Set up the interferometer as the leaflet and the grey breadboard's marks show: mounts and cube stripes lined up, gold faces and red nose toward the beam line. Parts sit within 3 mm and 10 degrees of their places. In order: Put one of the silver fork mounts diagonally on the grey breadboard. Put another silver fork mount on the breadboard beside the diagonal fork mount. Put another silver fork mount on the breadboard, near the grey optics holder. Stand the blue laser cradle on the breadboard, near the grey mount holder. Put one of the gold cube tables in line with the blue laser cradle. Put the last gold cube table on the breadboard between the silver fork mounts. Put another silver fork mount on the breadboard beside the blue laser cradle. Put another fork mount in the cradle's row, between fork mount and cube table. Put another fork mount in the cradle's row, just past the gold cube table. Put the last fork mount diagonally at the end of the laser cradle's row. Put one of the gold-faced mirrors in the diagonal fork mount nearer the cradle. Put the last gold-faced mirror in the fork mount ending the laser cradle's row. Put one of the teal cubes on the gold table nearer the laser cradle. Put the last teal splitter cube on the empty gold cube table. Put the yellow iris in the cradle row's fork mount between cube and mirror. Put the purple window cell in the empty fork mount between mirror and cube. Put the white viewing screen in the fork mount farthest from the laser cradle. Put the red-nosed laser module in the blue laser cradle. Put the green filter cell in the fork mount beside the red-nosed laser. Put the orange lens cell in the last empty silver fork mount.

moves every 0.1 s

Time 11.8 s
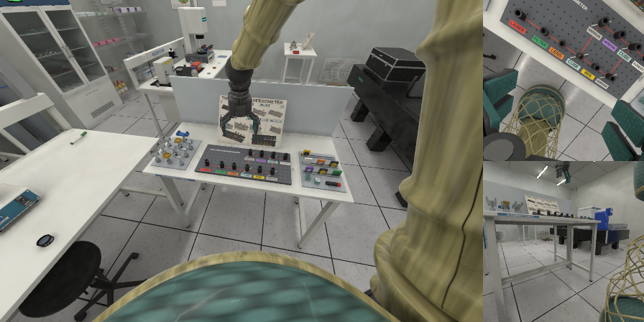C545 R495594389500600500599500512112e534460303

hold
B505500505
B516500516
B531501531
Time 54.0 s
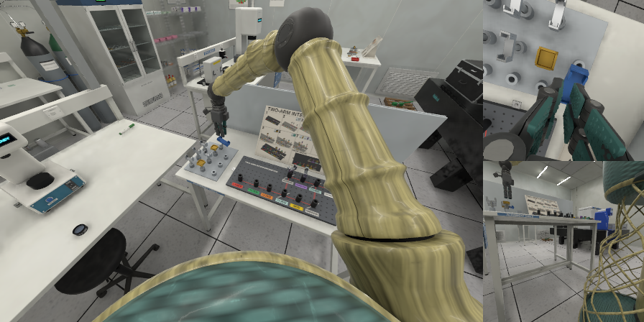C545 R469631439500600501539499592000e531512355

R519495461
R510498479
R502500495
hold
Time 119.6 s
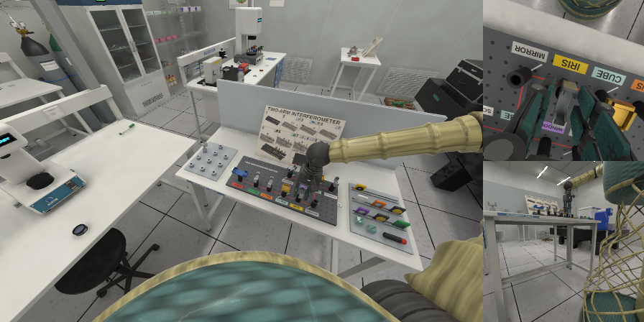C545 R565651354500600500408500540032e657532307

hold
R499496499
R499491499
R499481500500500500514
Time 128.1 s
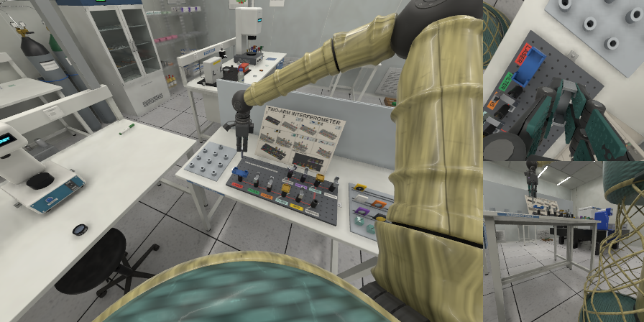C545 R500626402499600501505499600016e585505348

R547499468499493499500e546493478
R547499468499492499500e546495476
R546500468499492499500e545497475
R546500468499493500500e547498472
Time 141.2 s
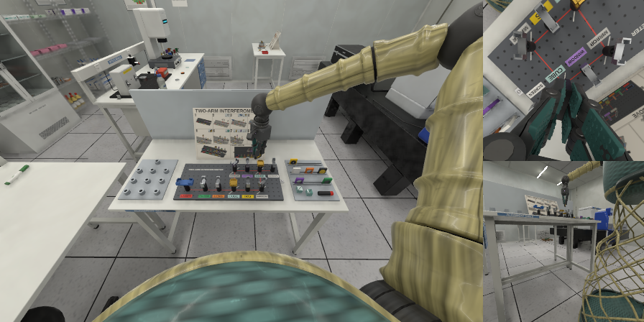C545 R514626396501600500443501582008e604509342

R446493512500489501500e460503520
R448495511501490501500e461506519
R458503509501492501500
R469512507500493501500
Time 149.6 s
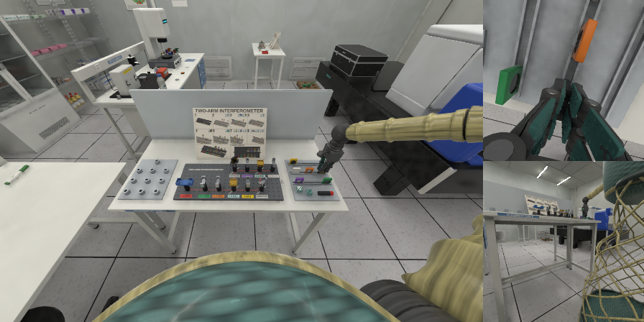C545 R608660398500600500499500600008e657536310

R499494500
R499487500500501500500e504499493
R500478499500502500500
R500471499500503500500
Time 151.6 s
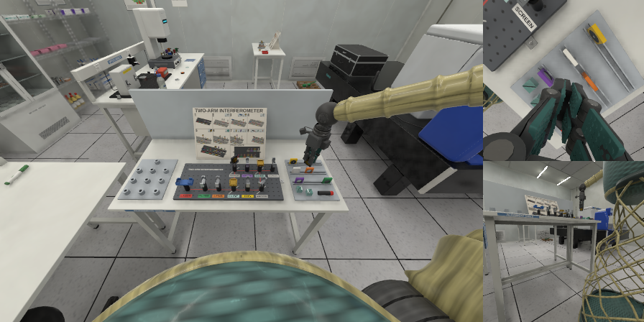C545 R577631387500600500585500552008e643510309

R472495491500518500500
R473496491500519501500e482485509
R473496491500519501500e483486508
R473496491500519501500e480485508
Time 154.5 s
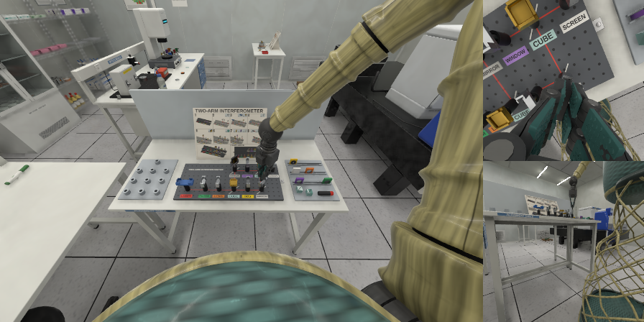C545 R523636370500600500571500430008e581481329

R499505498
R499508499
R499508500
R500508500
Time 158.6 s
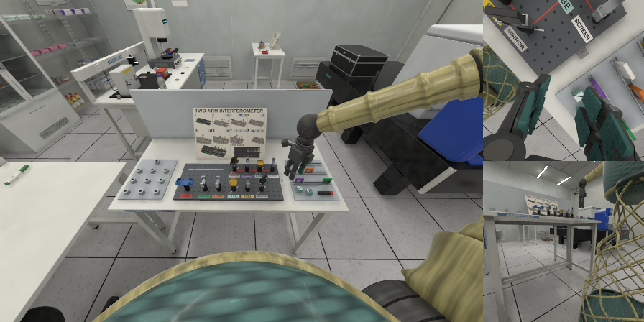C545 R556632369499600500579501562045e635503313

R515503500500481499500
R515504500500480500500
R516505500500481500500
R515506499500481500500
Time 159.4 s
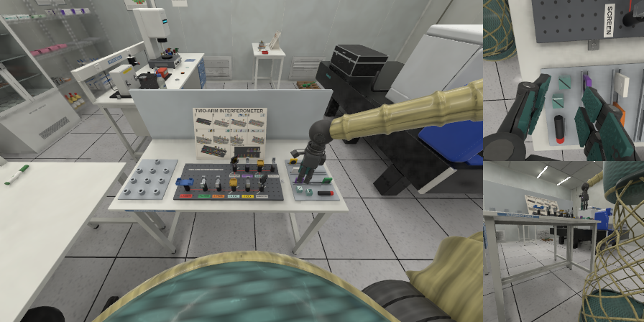C545 R569639368500600500531500595045e648514307

R505515499501482500500
R502515500501483500500e503511505
R501515500500485500500e502510506
R500515500500488500500e499508507
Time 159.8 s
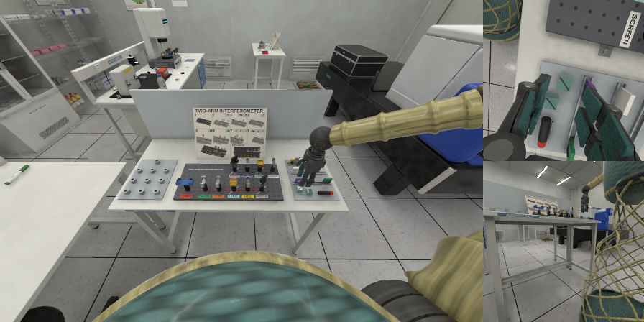C545 R570646369500600500506500600045e649519309

R499514500500493500500e498506507
R499514499e498506508
R500510500
hold
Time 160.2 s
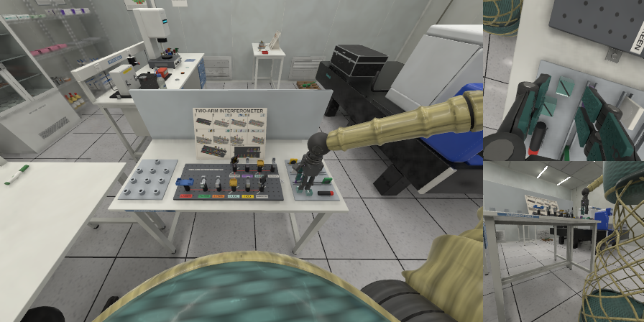C545 R570652369500600500499500600045e648521312

hold
R499499499
hold
R499501500
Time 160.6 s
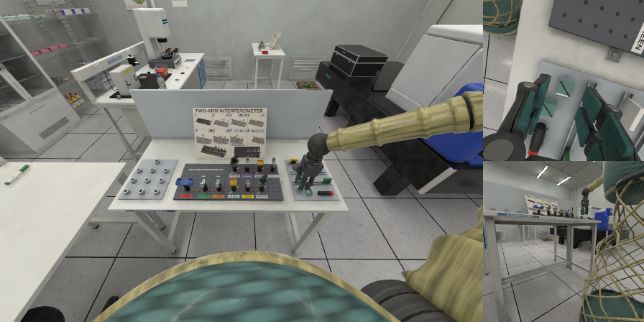C545 R570652368500600500500500600045e648521312

R499504501
R499509502
R499515501
R499519500e495508511
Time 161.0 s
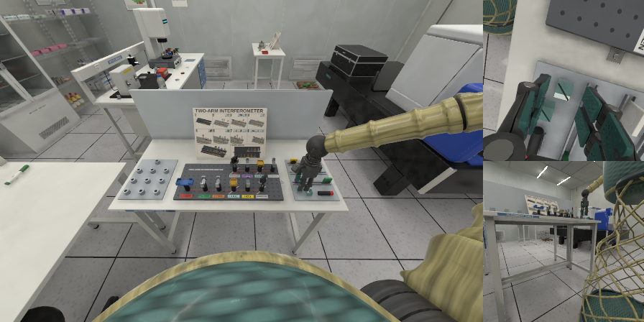C545 R570655369500600500500500600045e647522315

R499521500e496509511
R500517500e497508509
R500511500e498505506
R499506500e499503503
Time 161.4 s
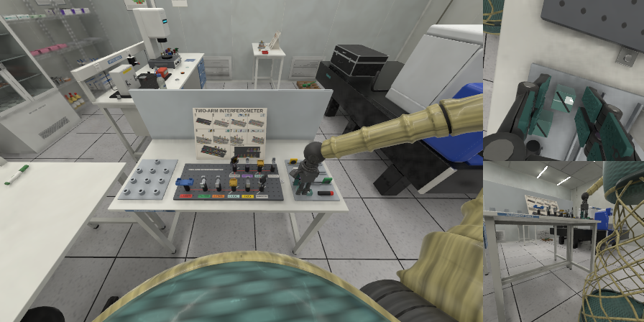C545 R570663369500600499500501600045e645525319

Re500501501
hold
R500499499500500500460
R500500499500500500460
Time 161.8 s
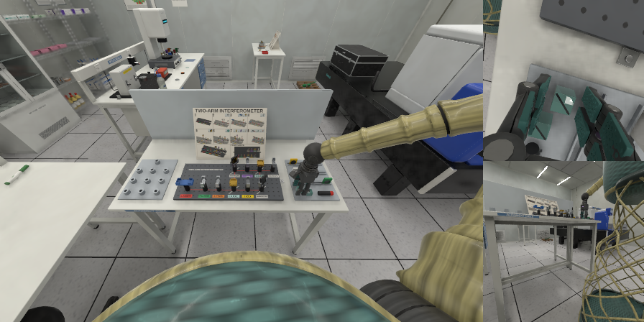C545 R570664369500600500500500600045e645526320

R499499500500500500460
R499499500500500499469
hold
hold
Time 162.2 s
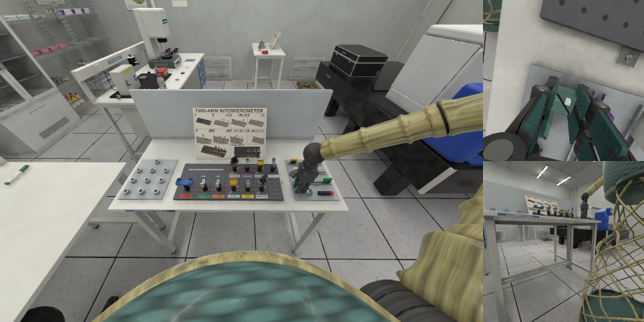C545 R570664369500600500500500600024e645525320

hold
R500494500
R500487500
R499474499e509491484
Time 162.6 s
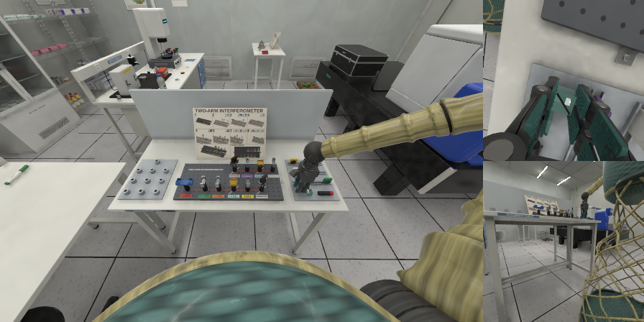C545 R570661369500600500500500600024e645524318

R499463499e510488479
R499453499500500500500e510484475
R496450499e507482476
R487455500e499481486
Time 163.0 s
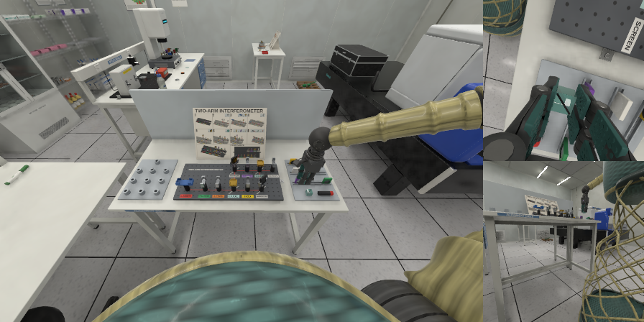C545 R569642369500600501500499600024e649518308

R477465500
R463478501
R452489501e465480529
R446496501e460484534
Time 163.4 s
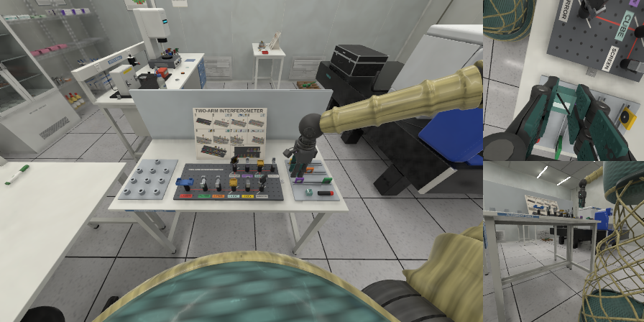C545 R555632369501600500500500600024e639509314

R445498501e457486534
R445498500e456487532
R444498500e455489530
R443498500e453491529
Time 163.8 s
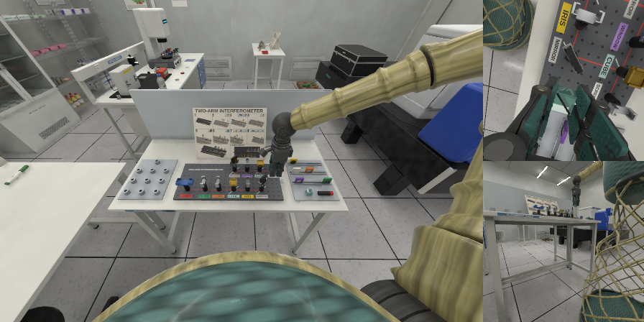C545 R531631369501600500500500600024e619502328

R444498501e453493527
R444498501e452494525
R444499501e452496522
R445499500e453498520
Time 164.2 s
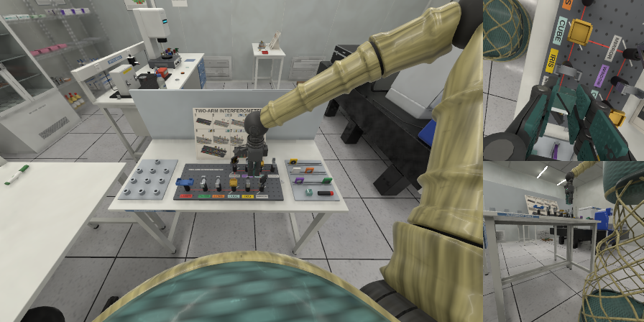C545 R507630369501600500500500600024e598499339

R448501501e455500518
R458508501e461504517
R470516501e470508516
R484520501e480511513
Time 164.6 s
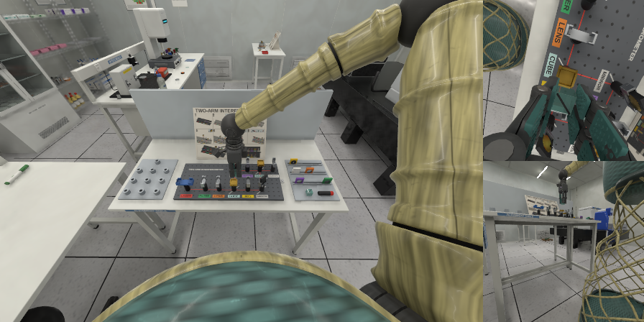C545 R489634369501600500499500600024e580501346

R494520500
R499517499
R500513499
R500508500
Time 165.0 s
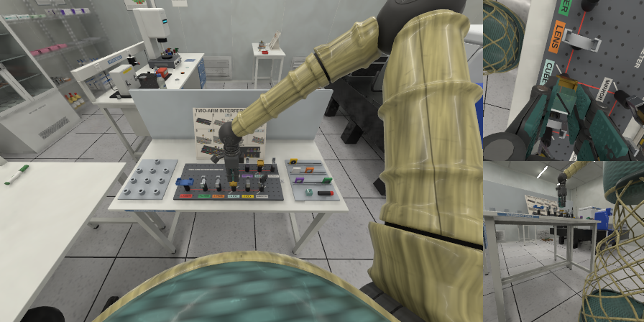C545 R487641369500600500500500600024e576504350

R500504501
R500502500
hold
R500501500
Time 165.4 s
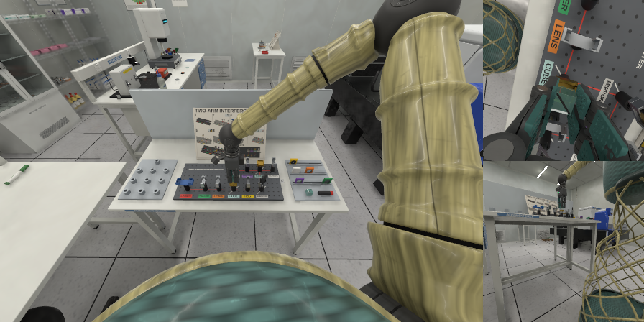C545 R487643369500600500500500600024e575504350

hold
hold
hold
R500502499
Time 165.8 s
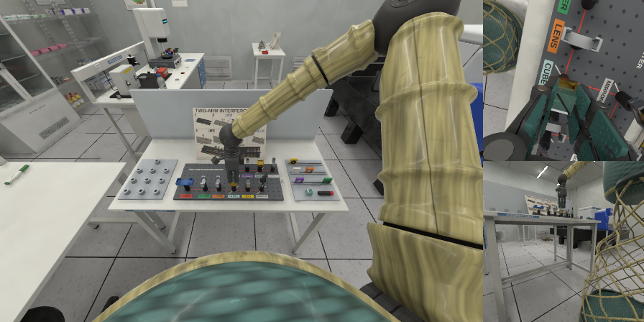C545 R488643370500600500500500600024e575504350

R499504499
R499506500
R500508500
R500507500
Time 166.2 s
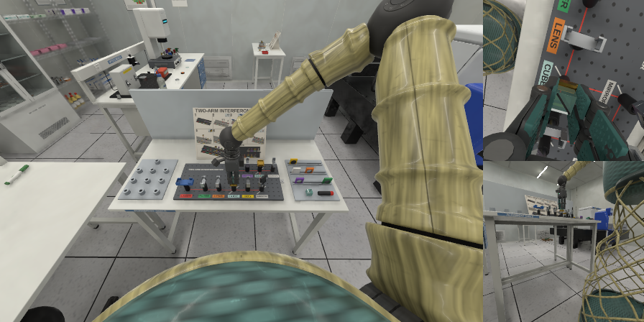C545 R488646369500600500500500600024e574506351

R500505500
hold
R499501500
hold
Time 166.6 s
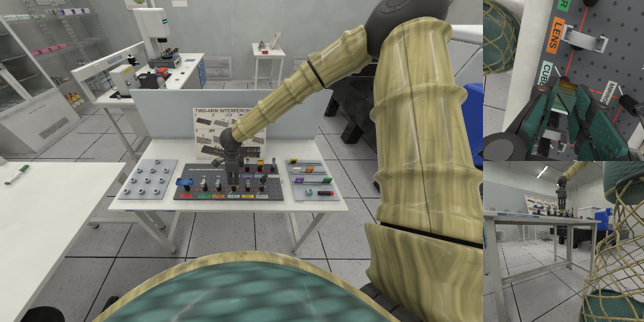C545 R487647370500600500500500600024e573506352

hold
R500501500500500500517
hold
hold
hold
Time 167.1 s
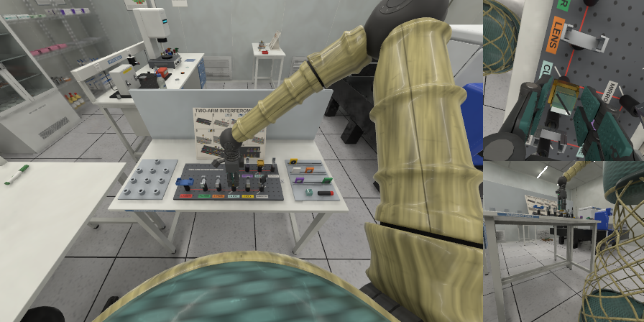C545 R488647370500600500500500600041e573506352

R499498500e503501500
R500493500e505498498
R500487500500500500511e506495496
R502477499e511489491
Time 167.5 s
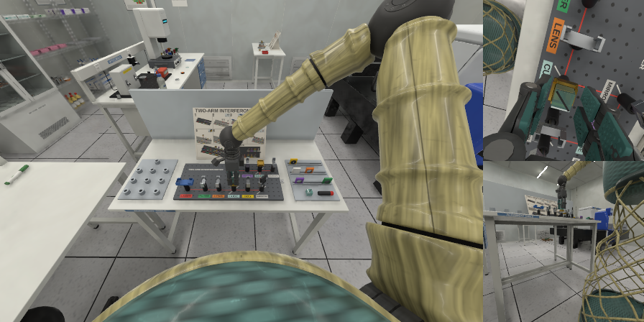C545 R487644370500600500500500600047e575505351

R505469498e516486487
R515471498e524487485
R526480498e531491484
R540491498e539496483
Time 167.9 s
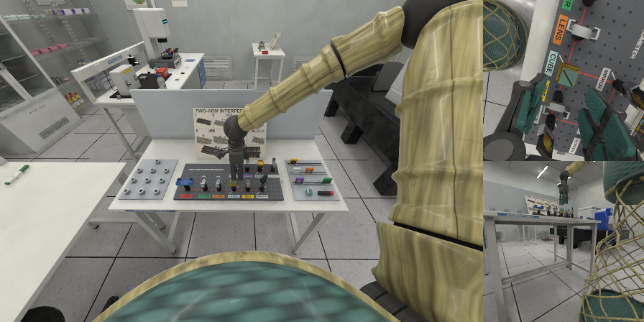C545 R494633369500600500499500600052e585500345

R549498497e545500482
R554501497e549502480
R555502497e549504478
R555501497e549505475
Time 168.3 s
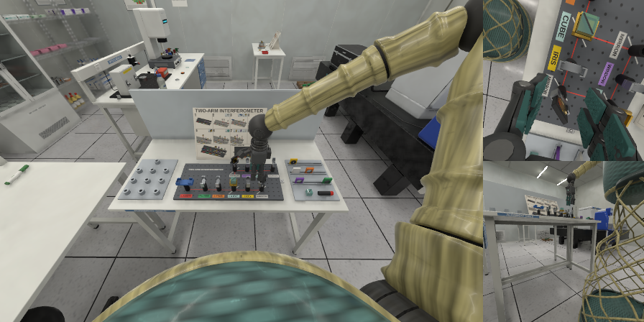C545 R516633368499600500499500600052e606501336

R555501497e549507473
R554501496e547508471
R555502497e547510469
R555502497e546512467
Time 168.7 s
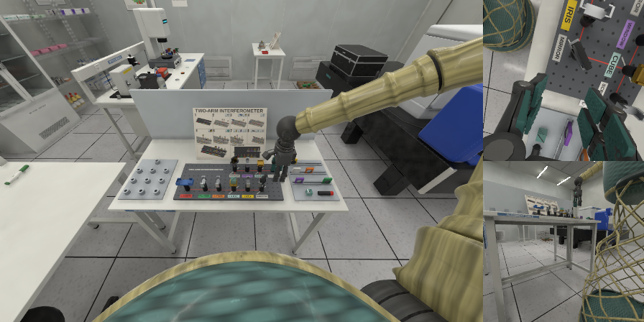C545 R540633367499600500499500600052e628505323

R555501497e545514464
R555501497e543517462
R554502497e542519461
R552505497e537520463
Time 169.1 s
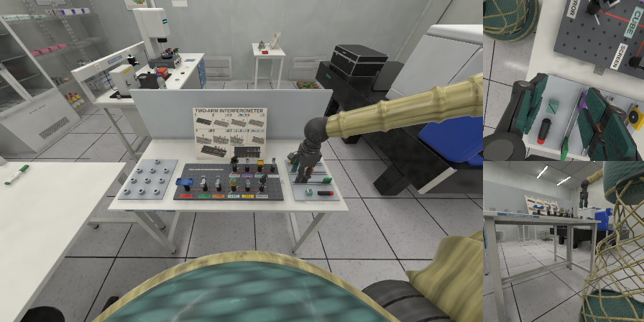C545 R564634365499600500500500600052e648513306

R548510498e532521467
R537521498e521520482
R524532499e510517498
R512539500e500513512
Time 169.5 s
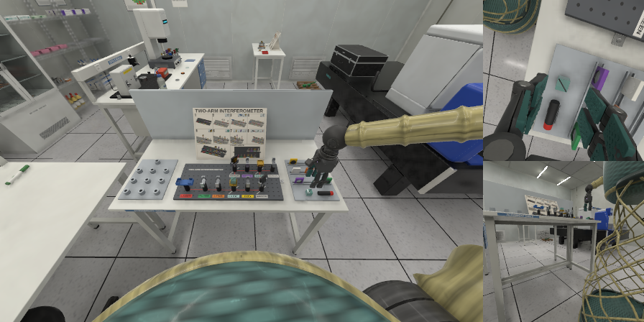C544 R580643365499600500499500600052e658522298

R503538501e495511519
R500528500
R500517499
R500507500
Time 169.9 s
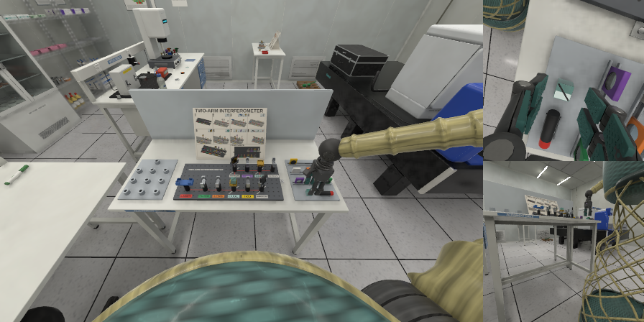C545 R581656364500600499500501600052e656526304

hold
R499499500
hold
R499500500
R499503500
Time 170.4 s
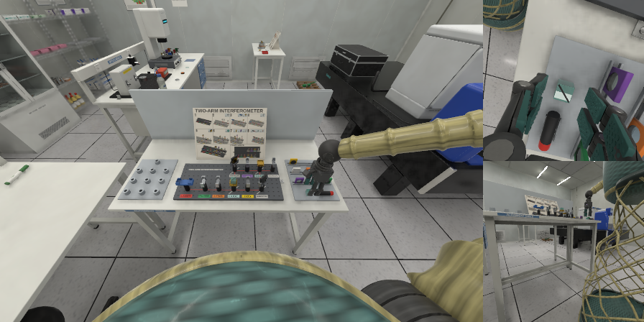C545 R581656365500600500500500600052e656526304

R499506500
R499512500
R500516500e499508508
R500514500
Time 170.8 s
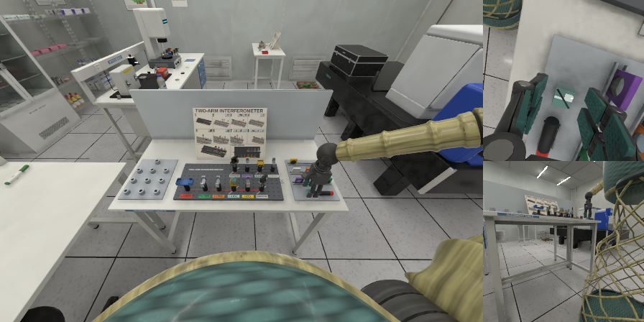C545 R581661365500600500500500600052e655528307

R499508499
R499503499
hold
hold
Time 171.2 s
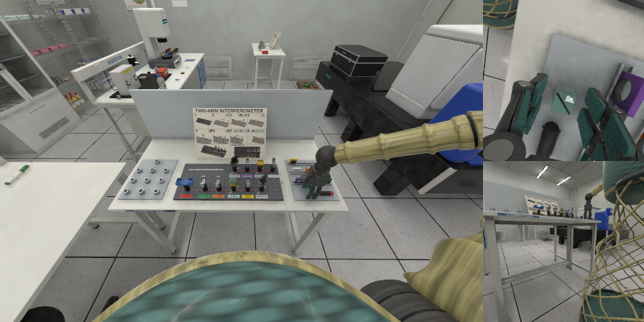C545 R581664365500600500500500600052e655529309

R500500500500500500460
R500500500500500500460
R499500500500500500460
R499499500500500500464
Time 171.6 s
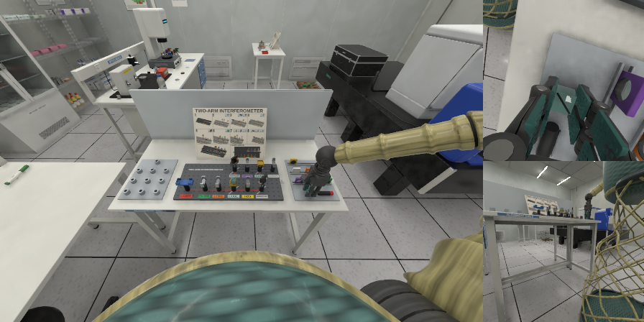C545 R581664365500600500500500600024e655529308

hold
hold
hold
R499494499
R499488499
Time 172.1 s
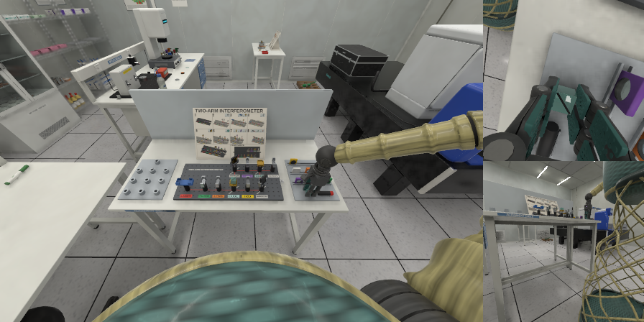C545 R581663365500600500500500600024e655528308

R499476500
R499466500e507490481
R496459502e507488480
R492457505e500485487
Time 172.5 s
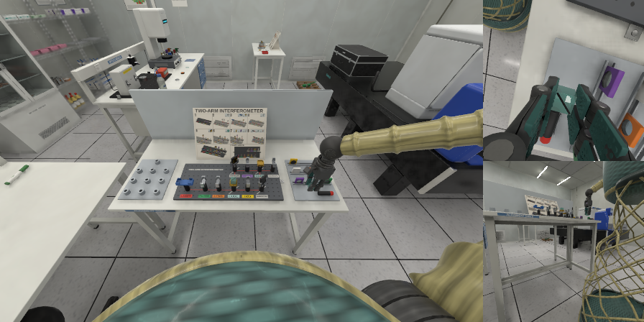C545 R581652365500600500500500600024e657524301

R481463512
R470473518
R462484524
R457490527e464484538
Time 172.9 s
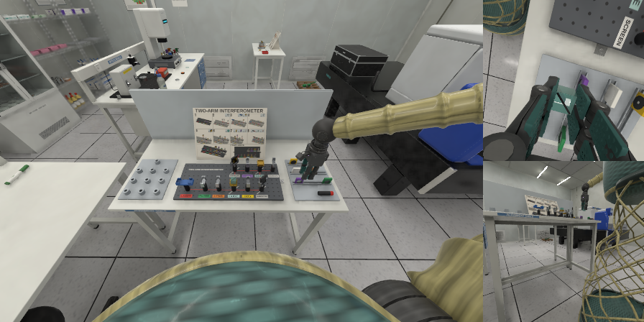C545 R570637372501600499500501600024e648514308

R456492529e463488538
R456493529e462490536
R456493528501501501500e463492533
R455492528e462494531
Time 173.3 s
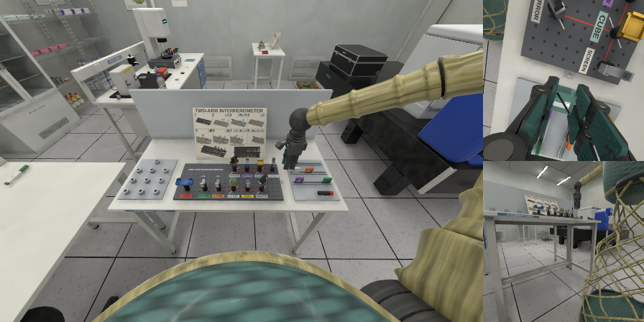C545 R550634384501600499500501600024e630509324

R455492528e462496530
R456493528e462498528
R459495527e464499525
R463498524e467502523
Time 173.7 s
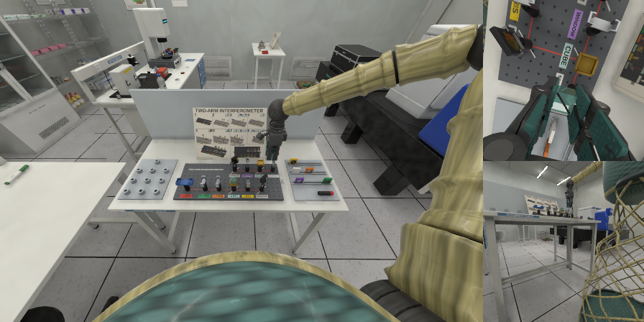C545 R532631396500600499500501600024e613508337

R471507519e474506520
R481516513e481509517
R492519507e489509511
R498517502e495508507
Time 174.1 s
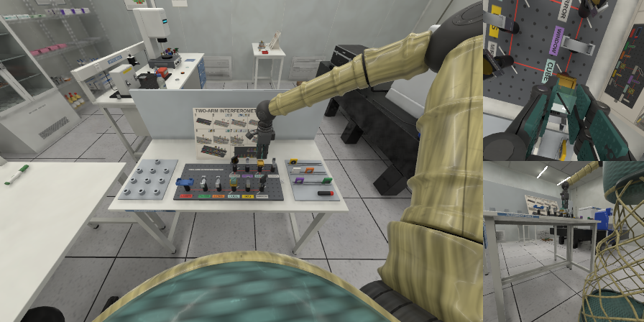C545 R523637402500600499500501600024e604511344

R500513500
R500511499
R500508500
R500504500
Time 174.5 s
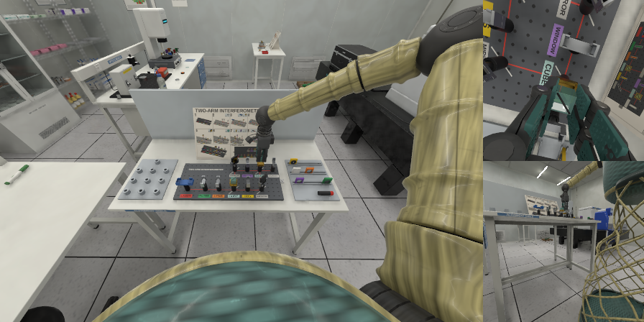C545 R522642402500600500500500600024e603513346

R500501500
R500501500
hold
hold
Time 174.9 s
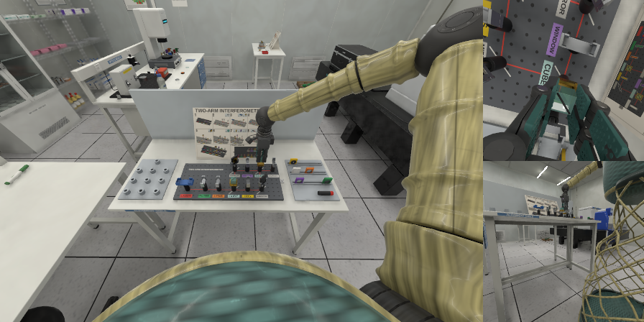C545 R522643402500600500500500600024e603514346

hold
R500502499
R501504499
R501507500
